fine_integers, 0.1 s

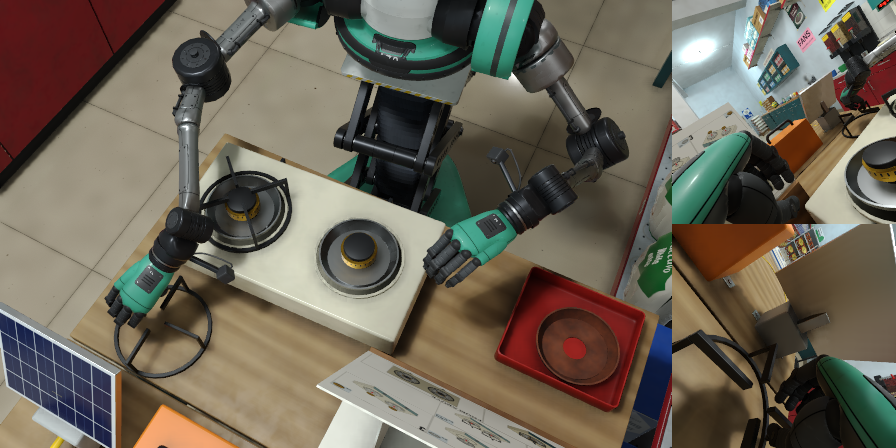R 771 -266 68, 12 -43 -89, 98 -10 18, 22, tips 15 28 124, 21 66 125, 4 65 125, -12 66 122, -28 68 109. L 549 229 201, 41 -39 -83, -69 47 -56, 14, tips 15 -32 124, 21 -61 125, 4 -61 126, -12 -62 121, -28 -64 109. Base. Camera 1040 279 1150, -46 -22 -86, -38 93 -3
77082,-26608,6800,20473,17747,-2773,2211,1514,2828,12440,2118,6565,12539,389,6515,12514,-1233,6590,12181,-2774,6848,10950,54858,22867,20077,-12849,25216,-8211,1433,1495,-3206,12427,2097,-6137,12514,361,-6142,12562,-1234,-6178,12129,-2759,-6399,10888,0,0,0

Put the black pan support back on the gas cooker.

77025,-26632,6410,20472,17745,-2760,2167,1511,2860,12392,2115,6537,12502,387,6509,12517,-1236,6585,12183,-2765,6834,10948,54849,22869,20083,-12847,25216,-8212,1402,1490,-3238,12419,2105,-6195,12519,363,-6135,12565,-1233,-6139,12125,-2773,-6419,10890,-22,25,5
